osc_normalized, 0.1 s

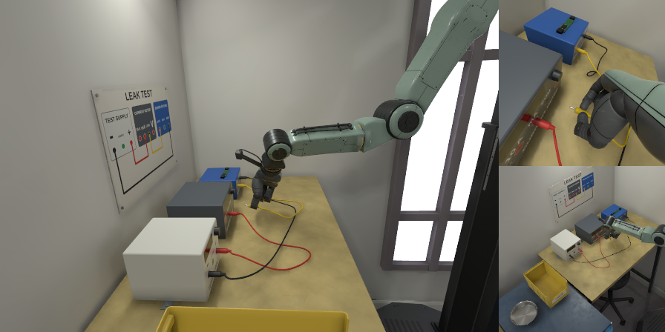R 678 38 44, 29 21 -93, -1 -98 -22, 0, tips 21 43 128, 25 67 131, 8 54 76, -13 51 67. Camera 567 820 457, 14 -94 -32, -99 -13 -5

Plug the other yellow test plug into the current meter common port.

[0.002, 0.001, -0.002, -0.002, 0.002, 0.006, 1.00, 0.000, 0.000, 0.000, 0.000, 0.000, 0.000, 0.000, 0.000, 0.000, 0.000, 0.000, 0.000]
